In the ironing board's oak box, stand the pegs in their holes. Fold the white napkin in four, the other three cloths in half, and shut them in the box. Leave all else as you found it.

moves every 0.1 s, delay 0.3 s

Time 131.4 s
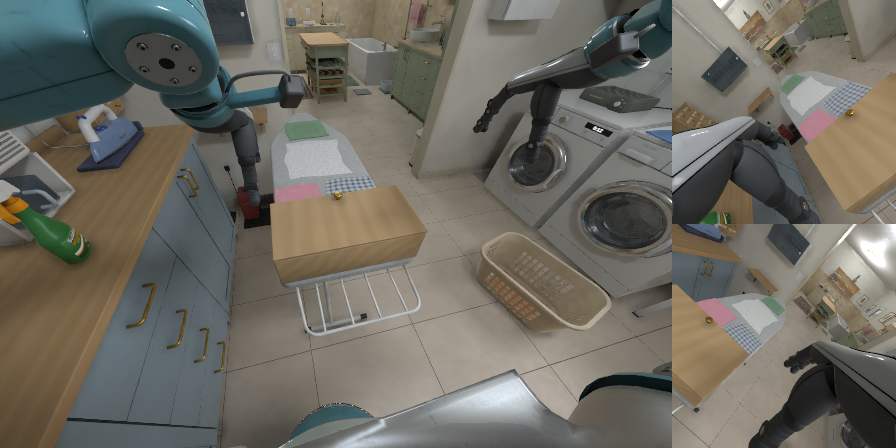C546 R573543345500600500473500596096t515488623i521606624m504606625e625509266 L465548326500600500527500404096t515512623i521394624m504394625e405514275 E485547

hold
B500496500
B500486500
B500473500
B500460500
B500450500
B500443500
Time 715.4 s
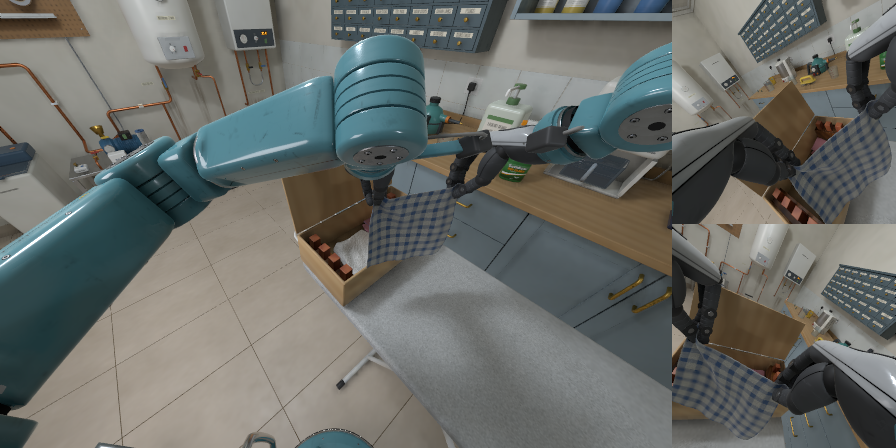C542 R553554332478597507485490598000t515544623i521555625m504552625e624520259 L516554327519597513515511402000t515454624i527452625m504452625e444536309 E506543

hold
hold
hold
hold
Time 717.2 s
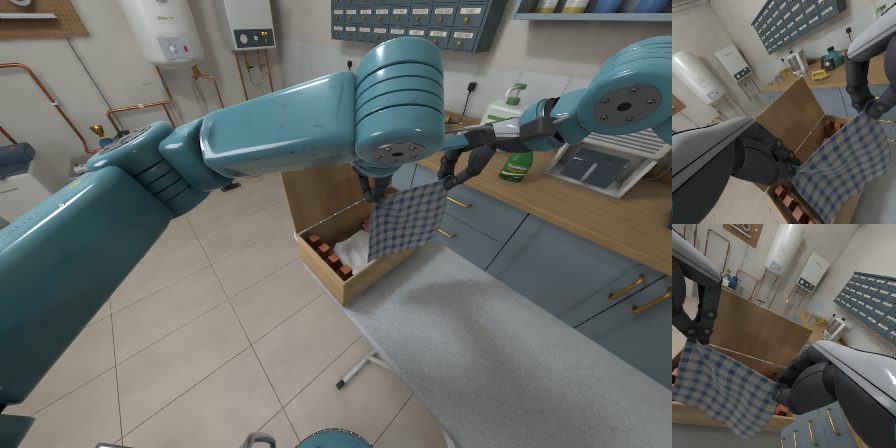C542 R551554342478597503469490595000t515544623i521555625m504552625e619521266 L516554331517597516531511405000t515454624i527452625m504452625e447529309 E506543

R496505522501489500500 L503505509500490500500e508489497
R496507522501490500500 L502507510500490500500e509490497
R496507521500490500500 L502506510500490500500e509488496
R497508519500491499500 L502507509500491500500e511491496
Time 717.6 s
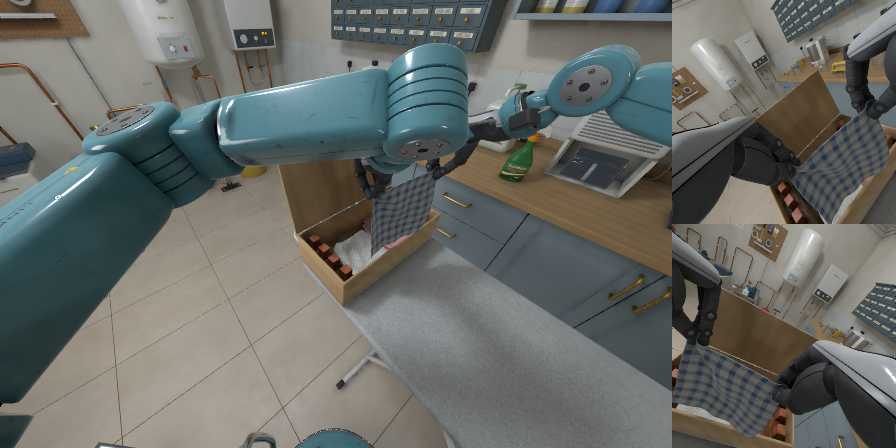C542 R549556352477597499454490588000t515544623i521554625m504552625e613524274 L517556335514597519546510412000t515454624i527452625m504452625e451524308 E506543

R497510516501493499500 L502510507500492500500e510496497
R497516513501495500500 L501516505500494500500e507498498
R498520510500496500500 L500519505e504501500
R498520507 L500520504500498500500e502503500
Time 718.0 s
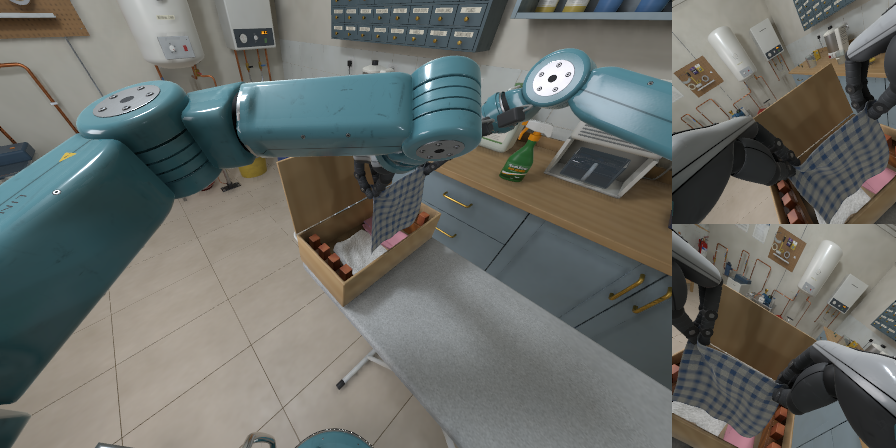C542 R547559360477597496442490581000t515544623i521554625m504552625e606527282 L518559339511597520558510419000t515454624i527452625m504452625e455521306 E506543

R498522505500498500500 L500522503500498500500
R498518504 L500519502501498500500
R499523502501499501500 L499522501501499501500
R499519503502500501500 L499519503502500501500
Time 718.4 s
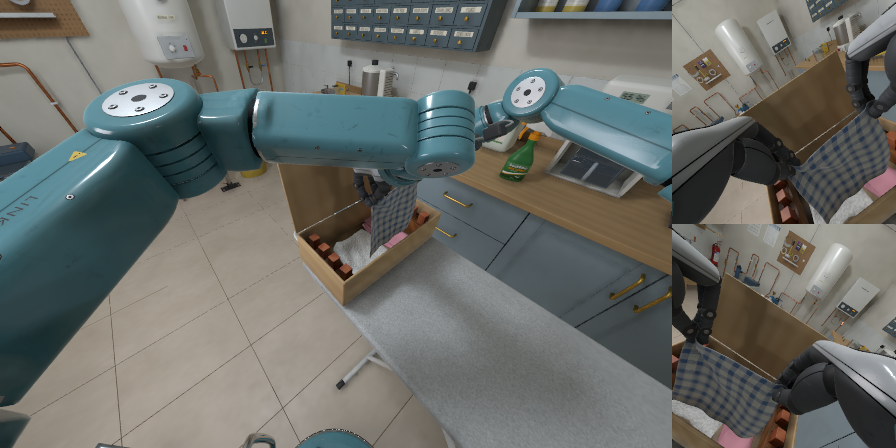C543 R546567364477597495438490578000t515544623i521554625m504552625e602532284 L518567341510597521562510422000t515454624i527452625m504452625e456523306 E506543

R499518502502500501500 L498519502502500501500
R498515502502500501500 L497515502502500501500
R497514504502500502500 L496514503502500502500
R495512506502500502500 L495511506502500502500
